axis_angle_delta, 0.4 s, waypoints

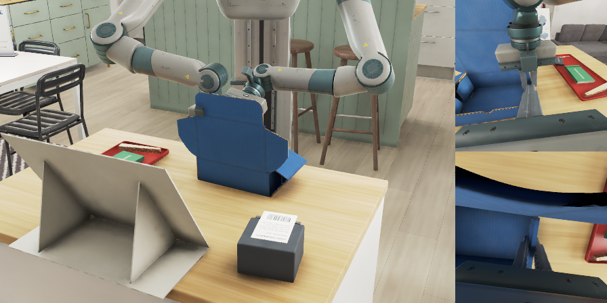R 498 -94 28, -3 -6 -100, -35 -93 6, 14. L 451 -72 95, 76 -44 -48, -42 -90 15, 0. Base. Camera 1872 182 674, -90 -15 -40, -15 99 -2

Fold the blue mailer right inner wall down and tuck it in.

right position: -0.1 0.0 0.0; rotation: 0.62 0.78 -0.07 0.3; gripper: 1.4
left position: -0.1 0.0 0.4; rotation: 0.61 0.78 -0.12 0.6
base: 0.1 0.0 0.0
